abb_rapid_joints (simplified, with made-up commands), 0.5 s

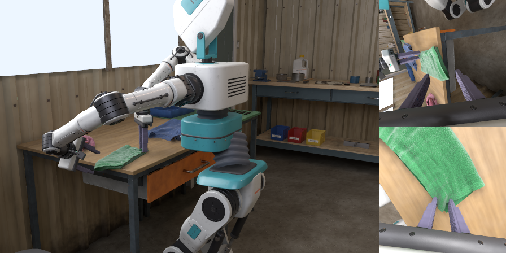R joints 111 1 -124 97 -69 56 27, 397 16 821, 0 0 -100, 83 -56 0, 30. L joints 57 86 -84 88 -25 66 -22, 393 342 846, 16 -84 -51, -4 51 -86, 70. Torso joints 315. Base. Camera -670 1351 1303, 51 -83 -22, -85 -52 0
T_ROB_R: MoveAbsJ [111.1,1.5,-124.3,96.9,-69.4,56.1,26.5], v10, fine, tool0;
T_ROB_R: g_MoveTo 30.1;
T_ROB_L: MoveAbsJ [56.5,85.9,-84.2,87.7,-25.0,66.2,-22.5], v10, fine, tool0;
T_ROB_L: g_MoveTo 70.2;
Set_torso [315.0];
Set_base [0.0,0.0,0.0];

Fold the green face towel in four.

T_ROB_R: MoveAbsJ [111.2,1.4,-124.2,96.8,-69.3,56.3,26.4], v10, fine, tool0;
T_ROB_R: g_MoveTo 30.2;
T_ROB_L: MoveAbsJ [53.7,83.2,-85.3,82.2,-17.4,68.8,-25.9], v50, fine, tool0;
